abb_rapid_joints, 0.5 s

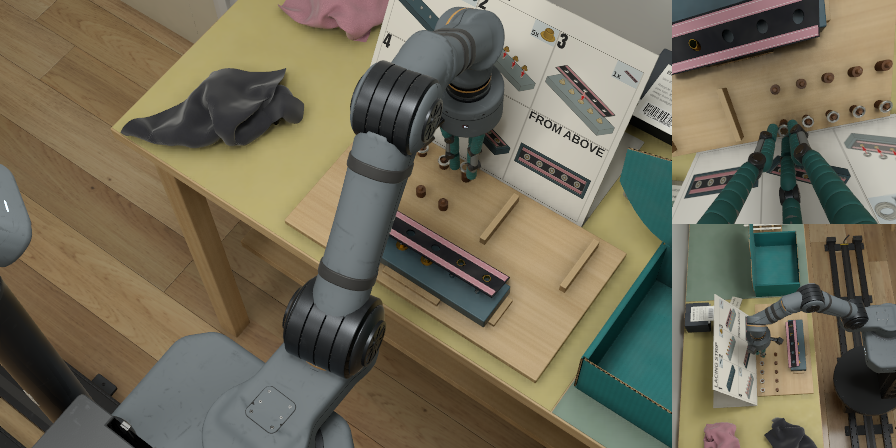R joints 2 -12 35 91 -18 63 -37, 613 63 906, 0 -1 -100, -50 86 -1, 19. Torso joints 722. Camera -178 -441 2362, 35 36 -86, 60 -79 -8
MoveAbsJ [1.7,-11.7,35.3,91.4,-17.5,62.6,-36.8], vmax, fine, tool0;
g_MoveTo 19.3;
Set_torso [721.7];

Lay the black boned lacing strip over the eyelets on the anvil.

MoveAbsJ [1.9,-11.9,36.3,94.0,-15.8,57.4,-35.2], vmax, fine, tool0;
g_MoveTo 29.5;
